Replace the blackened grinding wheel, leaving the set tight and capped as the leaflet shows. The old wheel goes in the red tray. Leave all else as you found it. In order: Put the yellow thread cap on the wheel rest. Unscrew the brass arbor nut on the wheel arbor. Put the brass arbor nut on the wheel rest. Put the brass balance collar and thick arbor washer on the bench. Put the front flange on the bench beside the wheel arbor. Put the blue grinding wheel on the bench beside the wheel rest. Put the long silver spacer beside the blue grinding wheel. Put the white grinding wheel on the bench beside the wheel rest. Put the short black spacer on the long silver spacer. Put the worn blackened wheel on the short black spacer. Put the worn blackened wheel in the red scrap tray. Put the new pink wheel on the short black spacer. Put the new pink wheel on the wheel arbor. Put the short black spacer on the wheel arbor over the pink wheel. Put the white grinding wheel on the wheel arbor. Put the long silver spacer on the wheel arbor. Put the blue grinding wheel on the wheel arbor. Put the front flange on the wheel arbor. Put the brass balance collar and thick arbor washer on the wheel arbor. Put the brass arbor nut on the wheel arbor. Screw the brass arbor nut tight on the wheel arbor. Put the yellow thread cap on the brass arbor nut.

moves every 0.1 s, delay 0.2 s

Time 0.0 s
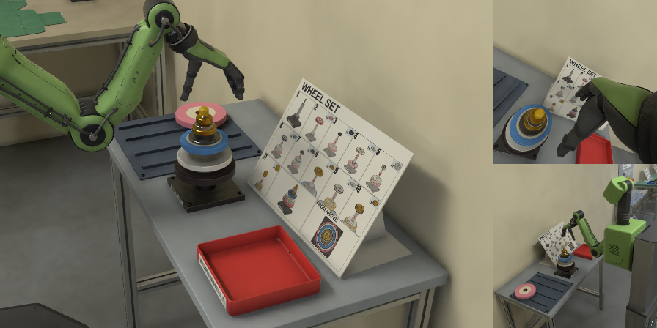C530 R484659602500600500596500527096t515488623i521606624m504606625r487607622e420669581

hold
B497500499
B489500497
B478500494
B466500491
B456501488
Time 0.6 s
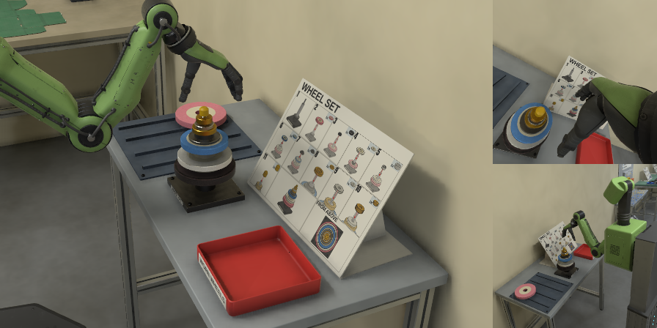C530 R482660601500600500597500526096t515488623i521606624m504606625r487607622e419669580

B447501485
B440501484
B434501483
B431501482
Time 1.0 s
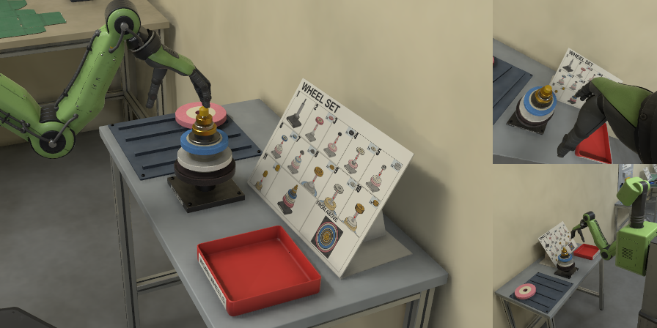C530 R463659591500600500597500523096t515488623i521606624m504606625r487607622e402669573

B430501481
B431501481
B433501481
B438501483
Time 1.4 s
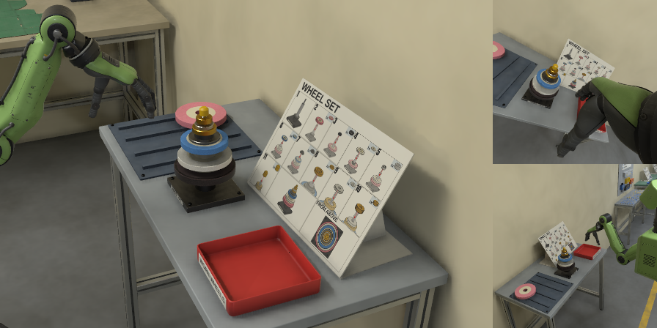C530 R434659577500600501598500517096t515488623i521606624m504606625r487607622e373669563

B444501485
B452501488
B461501490
B472500493
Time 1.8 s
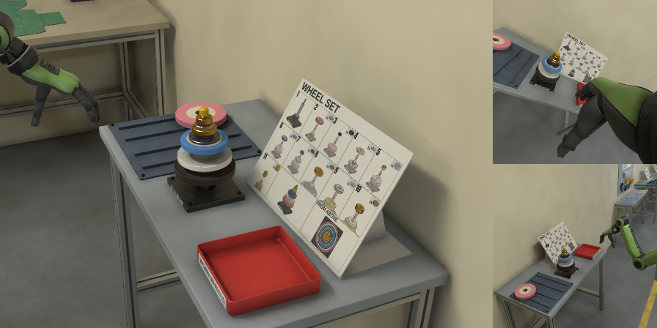C530 R408659566500600501599500513096t515488623i521606624m504606625r487607622e346669555

B484500497
B495500501
B503500509
B509500522
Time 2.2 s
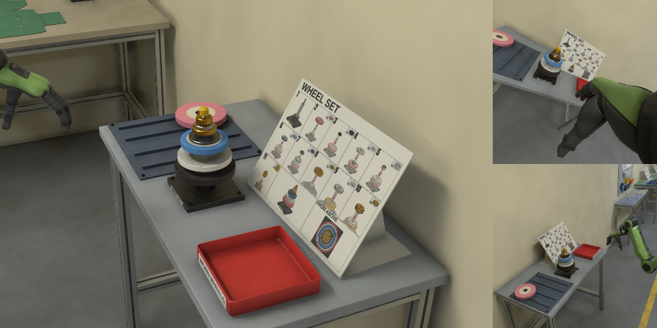C530 R397659563500600501599499511096t515488623i521606624m504606625r487607622e333669552

B514501536
R501500502 B518501548
B521501558
B525502566
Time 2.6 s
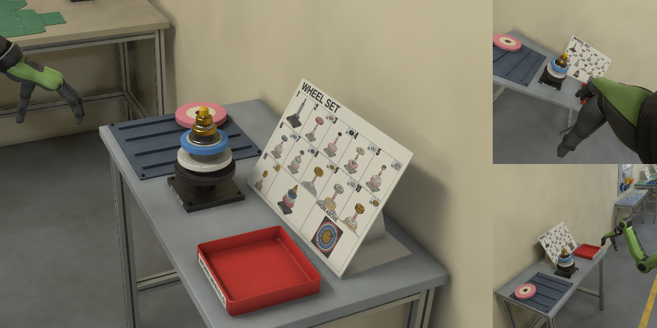C530 R403659574500600501598500518096t515488623i521606624m504606625r487607622e337669557

R500500501 B527502574
B529502577
B529502579
B529502580
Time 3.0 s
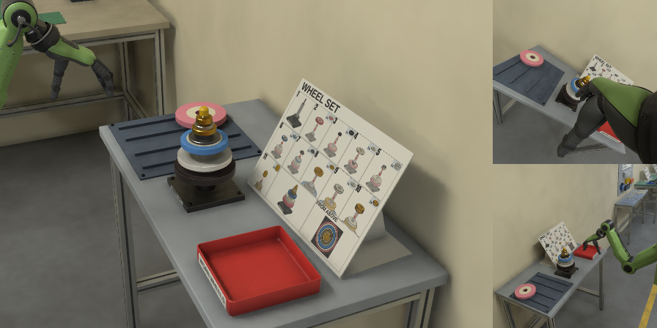C530 R413659607500600501593500537096t515488623i521606624m504606625r487607622e351669576

B528502577
B526502571
B524502563
B520501554
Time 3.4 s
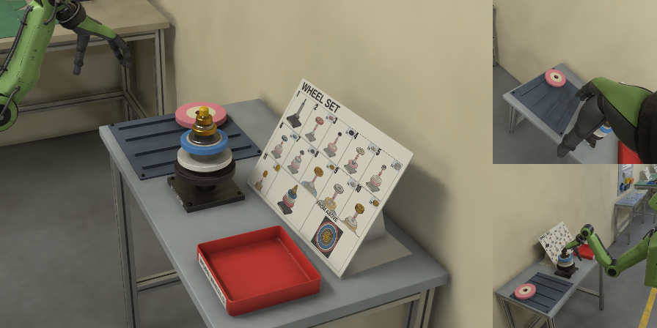C530 R415659645500600501582500557096t515488623i521606624m504606625r487607622e362669601

B516501541
B511501530
R499499498 B506501517
R500499498
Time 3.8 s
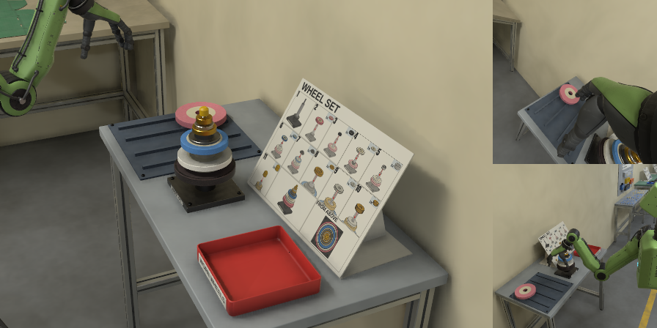C530 R413659670500600500573500568096t515488623i521606624m504606625r487607622e366669620

hold
hold
hold
hold
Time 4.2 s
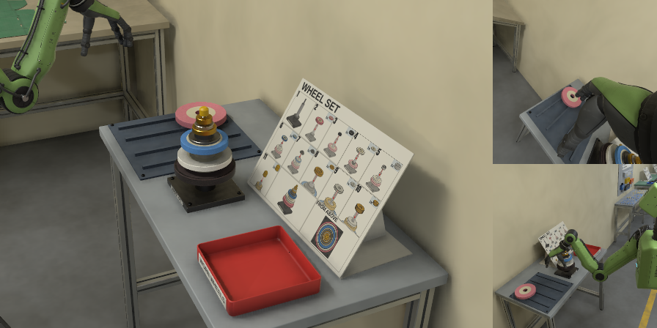C530 R412659672500600500572500570096t515488623i521606624m504606625r487607622e367669624

hold
hold
hold
R500502500 B500500500
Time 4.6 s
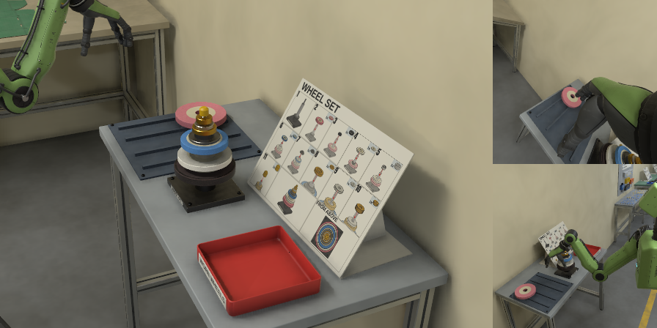C530 R412659673500600500572500570096t515488623i521606624m504606625r487607622e367669624

R500507500e500507500
R500514500e500514500
R500521500e500520500
R500526500e498524498
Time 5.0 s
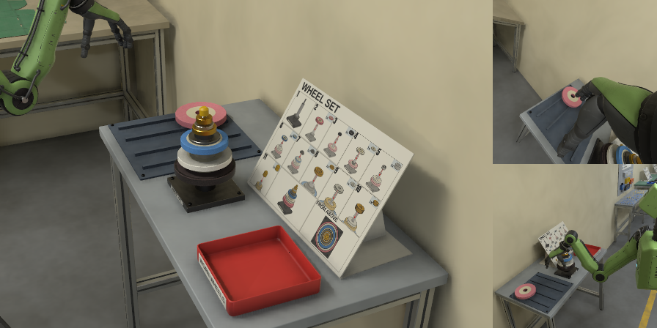C530 R412661673500600500572500570096t515488623i521606624m504606625r487607622e367670624

R500526500e498525498
R500523500e499522500
R500520500e500521500
R500520500e500521500
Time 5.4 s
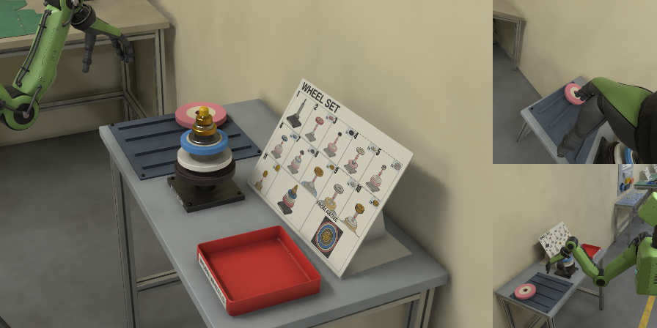C530 R412671673500600500572500570096t515488623i521606624m504606625r487607622e366680623

R500520500e500521501
R500521500e500521501
R500522500e500522500
R500522500e500522500
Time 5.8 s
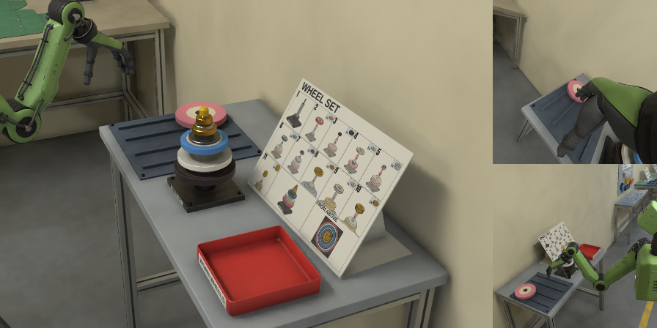C530 R412680673500600500572500570096t515488623i521606624m504606625r487607622e366688623

R500520500e501521501
R500515500e503518503
R500508500e502510503
hold
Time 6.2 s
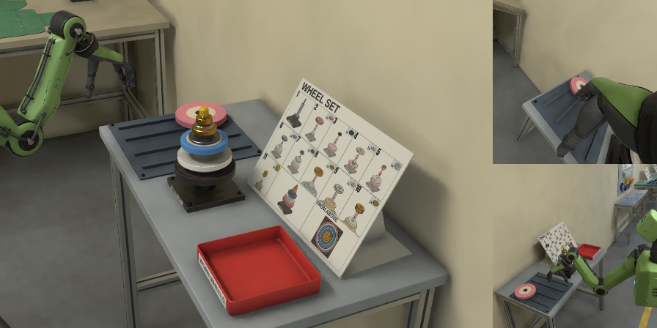C530 R412689673500600500572500570096t515488623i521606624m504606625r487607622e366697623

hold
hold
hold
R508495498500502499500
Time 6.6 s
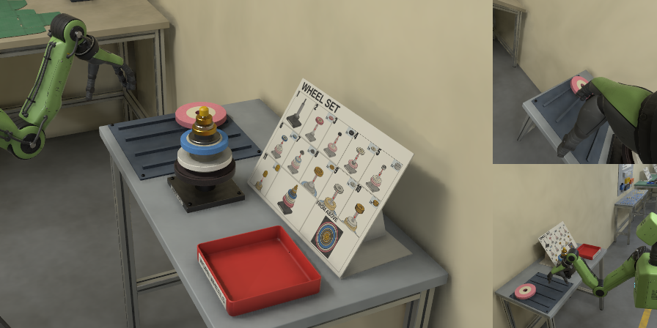C530 R412690673500600500572500570096t515488623i521606624m504606625r487607622e367700624

R518488495500505498500
R532479490499508497500
R543473485499511496500
R552468479499514496500
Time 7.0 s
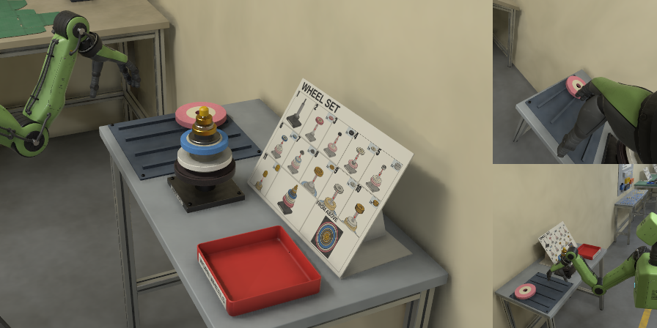C530 R417687671502600500575499566096t515488623i521606624m504606625r487607622e370698623

R555467474499515496500
R555467469500516497500
R554469466500517498500
R553471461501517499500
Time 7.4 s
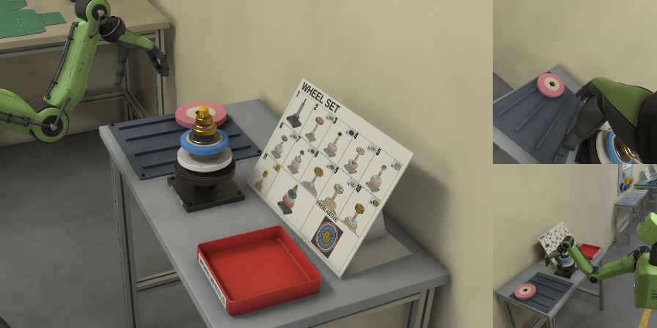C530 R438674662506600498586496551096t515488623i521606624m504606625r487607622e384686619

R552474457501517500500
R550477452501518501500
R547481449502518501500
R542486449502517502500
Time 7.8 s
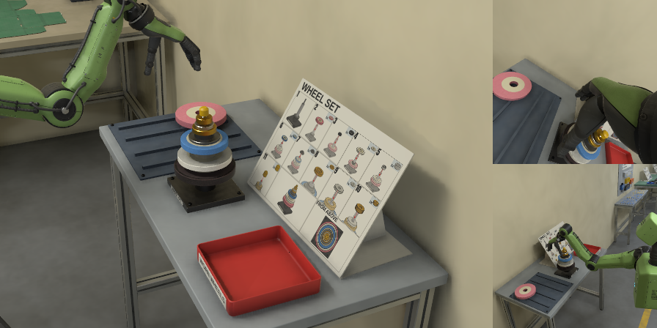C530 R460662646505600497596496528096t515488623i521606624m504606625r487607622e397672611

R535491452502515502500
R525495462502511502500
R516498474501508501500
R507500487
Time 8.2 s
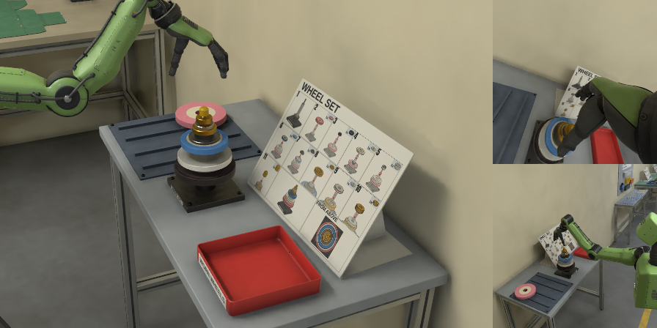C530 R476656626501600499600499505096t515488623i521606624m504606625r487607622e404660601

hold
R499500500500500500500
hold
hold
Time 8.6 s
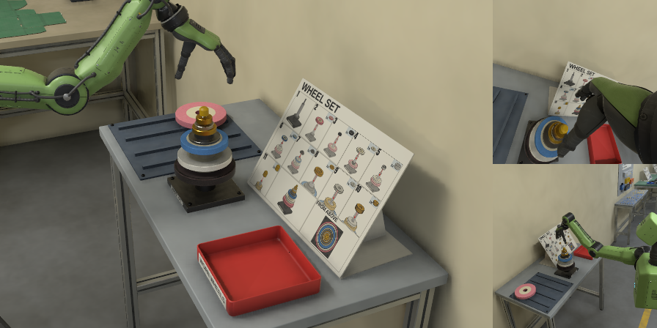C530 R479656621500600500600500500096t515488623i521606624m504606625r487607622e405657597

hold
Ri499500500m500493500r500499500
Ri497500500m500467494r500480501
Ri495500500m501445473r501448487
Ri495500500m502449457r502437457
Rm502472461r502458447
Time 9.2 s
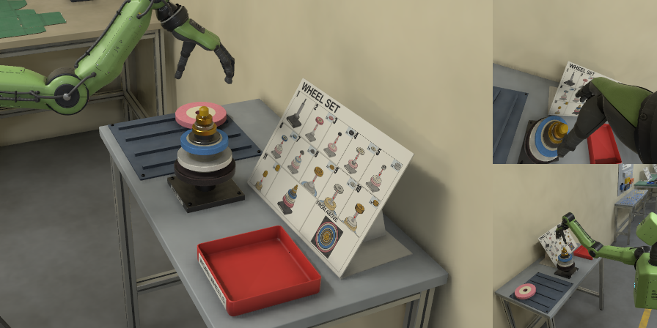C530 R479656621500600500600500499096t515488623i520606624m504595625r487602622e405657597

Rm501491478r502486461
Rm500497492r501498486
Rm500500494r500500495
hold
